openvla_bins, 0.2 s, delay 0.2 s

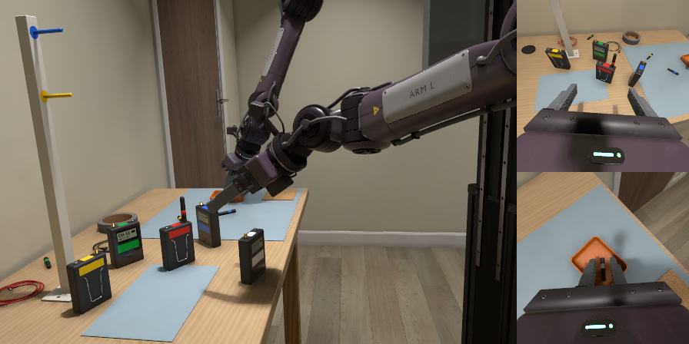R -81 42 1314, -35 74 57, 70 -19 68, 26. L -50 44 775, -70 53 48, 44 -22 87, 95. Base. Camera 1145, -6 -97 -22

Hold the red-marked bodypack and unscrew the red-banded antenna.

122 113 93 102 173 151 60 113 127 136 133 137 140 233 128 128 128
